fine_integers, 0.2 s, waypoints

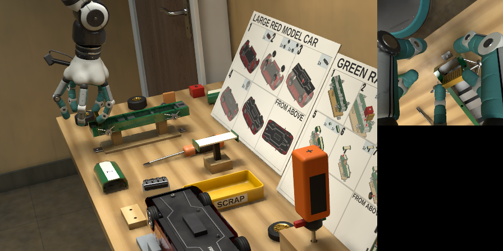R 390 255 108, -23 9 -97, 95 22 -21, 66, tips 0 -41 146, 39 -12 146, 24 33 146, -24 34 147, -39 -13 146. Base. Camera 491 -1191 628, 10 92 -38, 98 -15 -11
38992,25475,10832,-18243,-22532,1165,6611,0,-4054,14625,3882,-1248,14612,2430,3295,14646,-2442,3379,14698,-3917,-1258,14613,0,0,0

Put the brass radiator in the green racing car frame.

38990,25711,10431,-18541,-22760,1722,5084,0,-4070,14628,3810,-1237,14544,1947,3208,14557,-2035,3264,14553,-3845,-1243,14545,1,-1,0
